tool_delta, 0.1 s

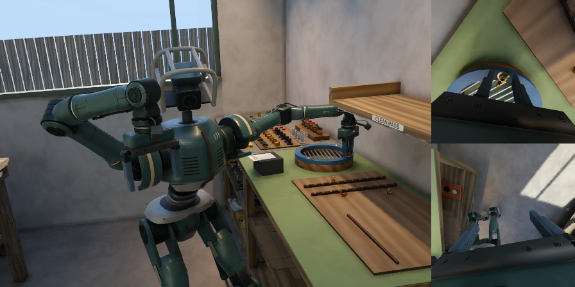R -168 309 779, 0 100 0, -80 0 -60, 110. L 589 544 1557, 1 100 0, -75 1 -66, 39. Base. Camera 623, -2 28 96, 100 7 0

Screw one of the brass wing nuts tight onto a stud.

R500500500 L500500500500500442507
